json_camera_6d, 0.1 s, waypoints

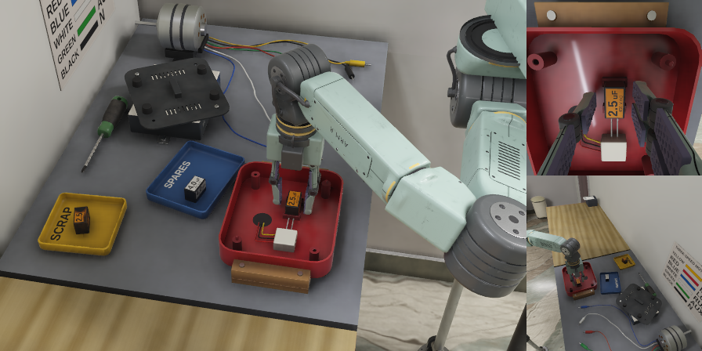R 50 33 1191, 0 73 69, 98 13 -13, 40. Base. Camera 886, 0 -73 -68
{"arm": {"position": [0.050, 0.033, 1.191], "rotation": [0.185, -0.673, 0.716, 0.983, 0.130, -0.132], "gripper": 0.040}, "base": [0.000, 0.000, 0.000]}

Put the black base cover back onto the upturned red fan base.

{"arm": {"position": [0.049, 0.018, 1.179], "rotation": [0.185, -0.670, 0.719, 0.983, 0.129, -0.133], "gripper": 0.040}, "base": [0.000, 0.000, 0.000]}
